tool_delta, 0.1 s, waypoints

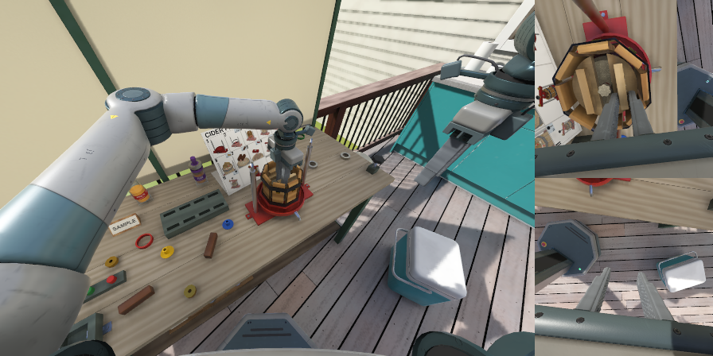R 372 289 288, -1 100 0, 86 0 51, 49. L 53 489 453, 0 100 1, 53 1 -85, 19. Base. Head -1 46. Camera 664, 0 72 69, 100 0 0

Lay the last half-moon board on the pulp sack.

R500500500500500500500 L500500499499499500501 B500500500 E497499
